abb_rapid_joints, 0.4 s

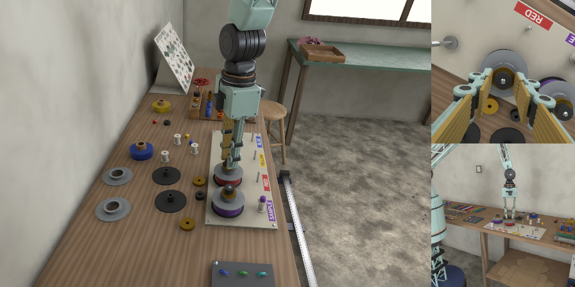R joints 58 46 118 0 16 101, 386 -570 98, 0 0 -100, -36 93 0, 37. Torso joints 228. Base. Camera 435 146 610, 0 -84 -55, -100 -4 6
MoveAbsJ [58.0,45.9,117.8,0.2,16.4,100.9], vmax, fine, tool0;
g_MoveTo 36.7;
Set_torso [227.7];
Set_base [0.0,0.0,0.0];

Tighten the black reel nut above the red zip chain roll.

MoveAbsJ [58.0,45.9,117.9,-0.2,16.4,63.5], vmax, fine, tool0;
